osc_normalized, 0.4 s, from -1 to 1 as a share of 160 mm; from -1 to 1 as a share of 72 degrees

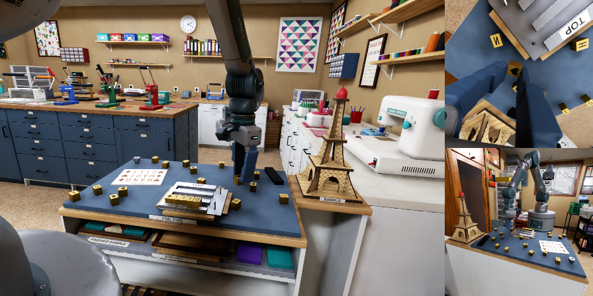R 574 -90 79, 0 -1 -100, 69 73 -1, 21. Base. Camera 11 -259 340, 89 35 -30, 38 -92 3

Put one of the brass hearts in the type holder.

[-0.457, 0.208, 0.029, -0.025, 0.045, -0.346, 0.57, 0.000, 0.000, 0.000]
